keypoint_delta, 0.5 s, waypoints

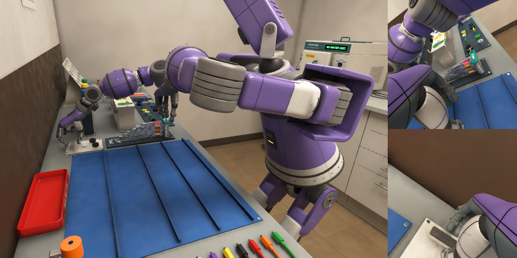R -487 436 915, 0 100 0, -92 0 -38, 29, tips 15 25 124, 23 69 125, 6 69 125, -10 40 66. L -84 285 837, 0 100 0, 61 0 -79, 31, tips 15 -24 125, 24 -70 126, 7 -70 126, -10 -41 66. Base. Camera 462, 1 37 93, 100 -3 0

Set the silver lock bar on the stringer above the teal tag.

R500507499493500497509500504t500505500i500496500m500495500r500501499 L500500500503500496497500503t500500500i500500500m500500500r500500500 B500500500
